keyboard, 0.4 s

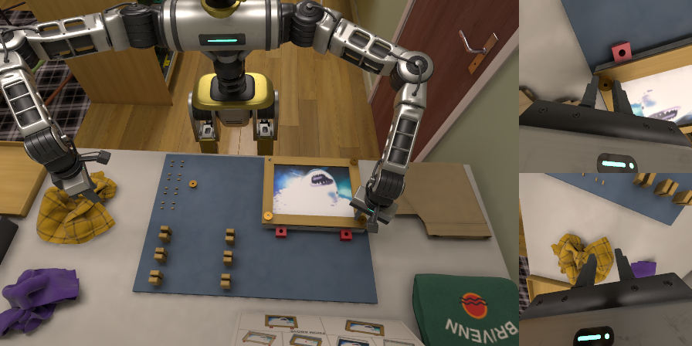R -445 718 374, 0 100 0, 49 0 -87, 33. L 306 845 350, 0 100 -1, -84 0 55, 25. Base. Camera 1726, 0 86 52, 100 0 0

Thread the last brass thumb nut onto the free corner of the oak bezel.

R> d67 f39 w39 q22 L> x25
